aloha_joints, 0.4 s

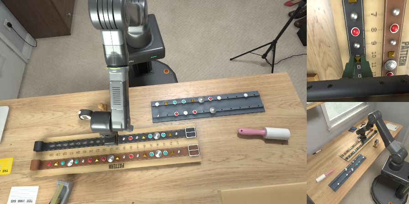R joints 15 57 75 0 48 -98, 594 -210 55, 0 0 -100, 99 -12 0, 14. Torso joints 450. Base. Camera 870 -47 928, -43 5 -90, 21 98 -5
[0.261, 0.994, 1.307, 0.002, 0.838, -1.711, 0.13, 0.450, 0.000, 0.000, 0.000]

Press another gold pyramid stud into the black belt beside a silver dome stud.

[0.262, 1.017, 1.308, 0.002, 0.814, -1.712, 0.00, 0.450, 0.000, 0.000, 0.000]
